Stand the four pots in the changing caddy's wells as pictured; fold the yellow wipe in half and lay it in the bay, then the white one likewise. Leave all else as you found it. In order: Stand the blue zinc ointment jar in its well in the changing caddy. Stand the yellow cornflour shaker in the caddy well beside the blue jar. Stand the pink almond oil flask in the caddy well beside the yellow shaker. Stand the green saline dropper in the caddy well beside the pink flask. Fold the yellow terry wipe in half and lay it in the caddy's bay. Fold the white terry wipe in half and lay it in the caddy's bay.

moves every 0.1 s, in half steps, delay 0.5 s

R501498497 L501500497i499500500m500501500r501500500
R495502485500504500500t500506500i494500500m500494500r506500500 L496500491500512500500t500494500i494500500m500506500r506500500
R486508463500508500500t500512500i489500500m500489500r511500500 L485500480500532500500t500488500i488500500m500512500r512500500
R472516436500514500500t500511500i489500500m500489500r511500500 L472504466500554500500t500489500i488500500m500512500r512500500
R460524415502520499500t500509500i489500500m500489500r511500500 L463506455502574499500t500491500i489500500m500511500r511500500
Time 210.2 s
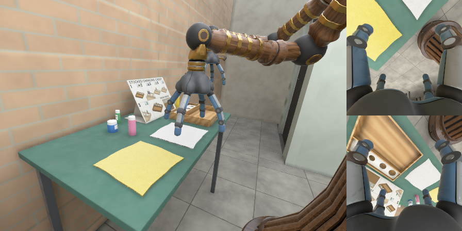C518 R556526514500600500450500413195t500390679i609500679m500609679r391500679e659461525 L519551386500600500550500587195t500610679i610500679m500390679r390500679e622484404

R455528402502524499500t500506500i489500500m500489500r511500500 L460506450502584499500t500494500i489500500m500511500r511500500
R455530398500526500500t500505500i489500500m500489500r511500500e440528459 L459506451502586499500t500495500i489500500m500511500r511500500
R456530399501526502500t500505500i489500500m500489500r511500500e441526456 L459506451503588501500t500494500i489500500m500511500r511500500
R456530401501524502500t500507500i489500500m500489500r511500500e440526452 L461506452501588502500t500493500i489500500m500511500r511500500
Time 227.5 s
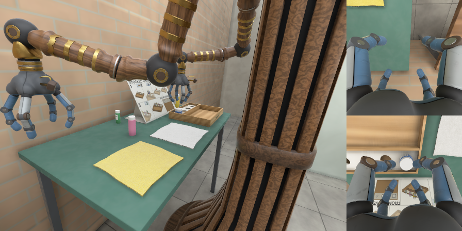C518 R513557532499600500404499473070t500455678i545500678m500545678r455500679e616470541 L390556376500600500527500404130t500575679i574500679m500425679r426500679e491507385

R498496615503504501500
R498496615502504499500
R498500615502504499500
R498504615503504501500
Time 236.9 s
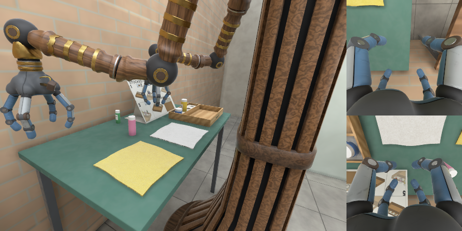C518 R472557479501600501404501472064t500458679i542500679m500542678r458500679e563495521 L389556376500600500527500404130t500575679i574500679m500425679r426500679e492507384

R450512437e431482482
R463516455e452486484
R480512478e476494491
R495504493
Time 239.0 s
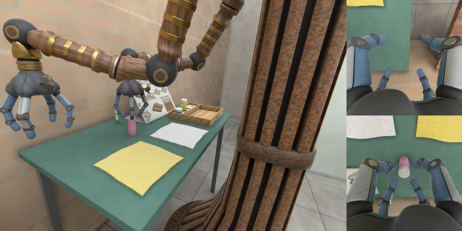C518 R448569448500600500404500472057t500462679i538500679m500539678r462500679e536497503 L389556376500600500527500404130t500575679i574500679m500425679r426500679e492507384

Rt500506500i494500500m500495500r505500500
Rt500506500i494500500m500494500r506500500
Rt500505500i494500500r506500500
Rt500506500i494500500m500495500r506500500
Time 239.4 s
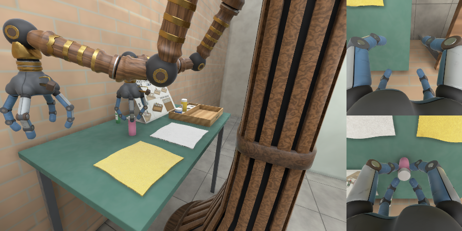C518 R448570448500600500404500472048t500467679i531500679m500535679r468500679e537497503 L389556376500600500527500404130t500575679i574500679m500425679r426500679e492507384

Rt500501499i499500499m500494500r501500499
Rm500494500
Rt500504499i494500498m500498499r505500498
R504496500t500510496i486500494m500492495r513500495
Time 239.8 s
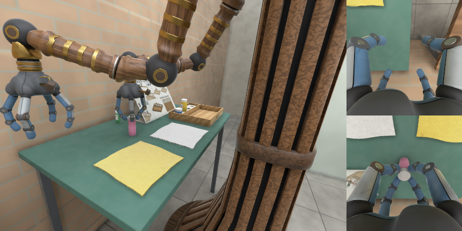C518 R448570448500600500404500472035t500474679i525500680m500529679r473500680e537497503 L389556376500600500527500404130t500575679i574500679m500425679r426500679e492507384

R504472500t500515493i479500490m500485491r520500491
R508444503t500517491i475500486m500479488r524499487
R524422514t500516492i476499487e505488526
R544414525e520488539
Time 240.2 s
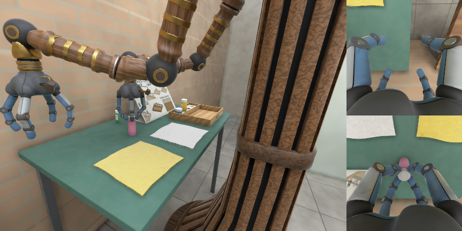C518 R448570448500600500404500472032t500474679i525500680m500525680r474500679e537497503 L389556376500600500527500404130t500575679i574500679m500425679r426500679e492507384

R565434539e535480563
R585464548e541460593
R595486557e548444610
R601496560e567454593
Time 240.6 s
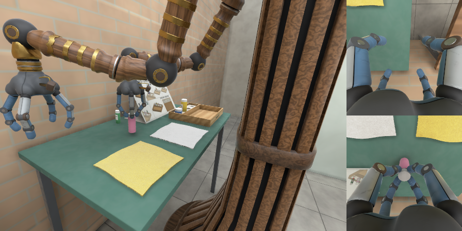C518 R449562448500600500404499472029t500477679i524500680m500525679r475501679e538496506 L389556376500600500527500404130t500575679i574500679m500425679r426500679e492507384

R603500560e588472566
R603500555e595478552
R601500556e596472549
R601500556
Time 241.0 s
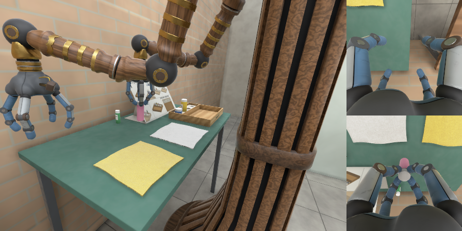C518 R466550459498600500404498472029t500477679i524500680m501525679r475501679e548489524 L389556376500600500527500404130t500575679i574500679m500425679r426500679e491507384

R601500556
R599500557
R599500557
R601500556
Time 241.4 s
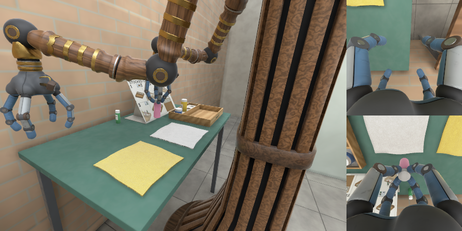C518 R486550470498600500404498472029t500477679i524500680m501525679r475501679e570482538 L390556376500600500527500404130t500575679i574500679m500425679r426500679e491507385

R599500557
R597498558
R594498564
R588500571
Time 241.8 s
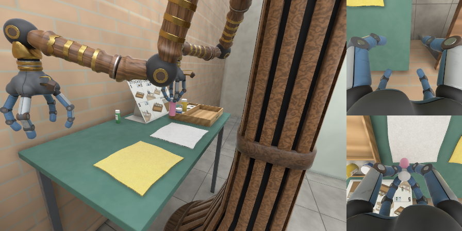C518 R507550483499600500404499472029t500477679i524500680m501525679r475501679e594472547 L390556376500600500527500404130t500575679i574500679m500425679r426500679e491507385

R574500579r523498488e586418501
R559498590e568420501
R542498600e544426505
R523498606e521434513
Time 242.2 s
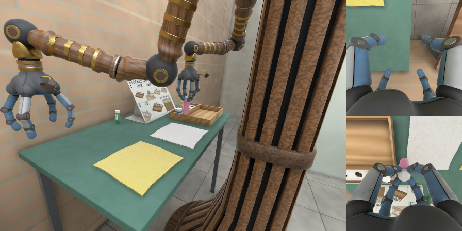C518 R531550498499600500404499472029t500477679i524500680m501525678r475501679e618455551 L390556376500600500527500404130t500575679i574500679m500425679r426500679e491507385

R502498608e501450517
R487498609
R475498607
R465496603
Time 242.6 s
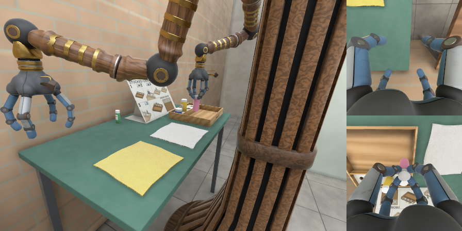C518 R544551515499600500404499472029t500477679i524500680m501525678r475501679e634437551 L390555376500600500527500404130t500575679i574500679m500425679r426500679e491506385

R459496601e464502518
R461500594e464514513
R474516564
R488532532
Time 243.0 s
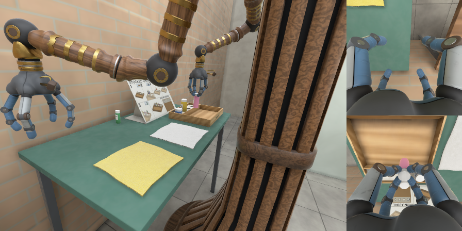C518 R542551543500600499404500472029t500477679i524500680m501525678r475501679e632428555 L390556376500600500527500404130t500575679i574500679m500425679r426500679e491507385

R497526508
hold
hold
Rr522497488
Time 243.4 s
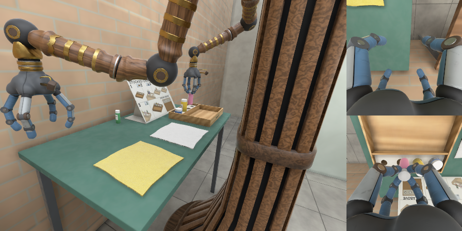C518 R534551562500600499404500472029t500477679i524500680m500525678r475501679e624429559 L390556376500600499527500404130t500575679i574500679m500425679r426500679e491507385

R501498497
hold
R500498496
hold
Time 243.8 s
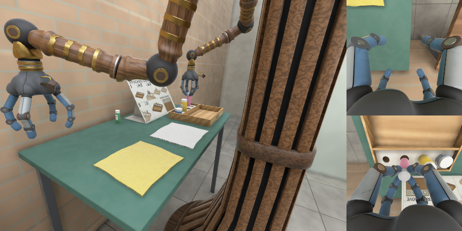C518 R534556564500600500404500472029t500477679i524500680m501525678r475501679e623431559 L390556376500600500527500404130t500575679i574500679m500425679r426500679e491507385

hold
R500496496
hold
R501502497
R503516497
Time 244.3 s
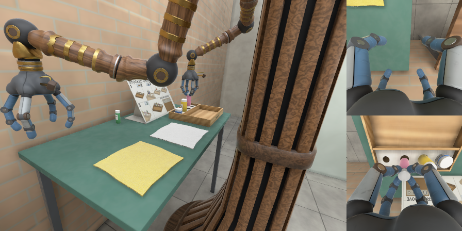C518 R533556564500600500404500472029t500476679i524500680m500525678r475501679e623431559 L390556376500600500527500404130t500575679i574500679m500425679r426500679e491507385

R505524496
R503522497
R503518497
R500518496
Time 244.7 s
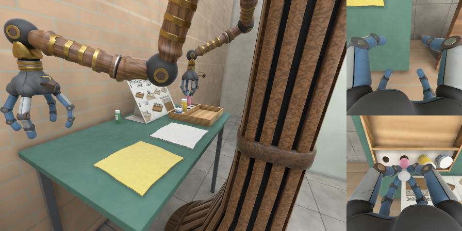C518 R533556564500600500404500472029t500476679i524500680m500525678r475501679e623432558 L390556376500600500527500404130t500575679i574500679m500425679r426500679e491507385

R500522496
R501524497
R501520497
R501508497
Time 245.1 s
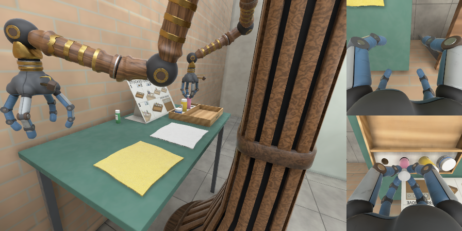C518 R534562564500600500404500472029t500476679i524500680m500525678r475501679e622435558 L390556376500600500527500404130t500575679i574500679m500425679r426500679e491507385

hold
hold
hold
Rt500509496i487499494m500488494r513498494
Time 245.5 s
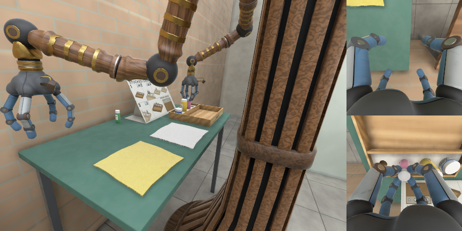C518 R534567563500600500404500472029t500476679i524500680m500525678r475501679e621439557 L390556376500600500527500404130t500575679i574500679m500425679r426500679e491507385

Rt500501500i499500500m500499500r501500500
Rt500499500i501500500m500501500r499500500
Rt500499500i501500500m500502500r499500500
Rt500498499i502500499m500502499r498500499
Rt500498499i502500499m500502499r498500499
